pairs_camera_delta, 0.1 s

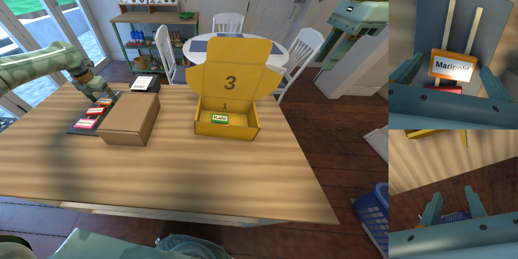R 360 -188 358, 1 64 77, 16 -76 63, 40. L -426 -139 615, 3 52 86, 99 8 -8, 100. Base. Camera 420, 0 -63 -77

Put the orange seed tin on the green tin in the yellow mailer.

R: position x=+0 y=+0 z=+0 | L: position x=+0 y=+0 z=-1 grip=-31 | base forward=+0 left=+0 turn_left=+0.0
